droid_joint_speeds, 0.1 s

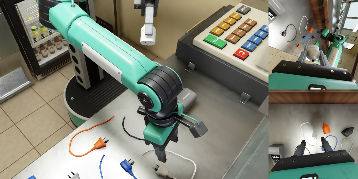R joints 94 24 -107 25 -72 74 -12, 862 -410 161, 21 5 -98, 20 -98 0, 56. L joints 101 2 -91 85 63 -48 139, 643 -250 322, 53 -61 -59, 38 -44 81, 41. Torso joints 707. Camera 994 -676 712, -45 48 -75, 72 69 0

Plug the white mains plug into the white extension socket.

[-0.07, -0.08, 0.04, -0.19, 0.00, 0.01, -0.10, 0.49, -0.04, 0.00, -0.03, 0.00, -0.05, 0.03, 0.02, 0.72, -0.042]
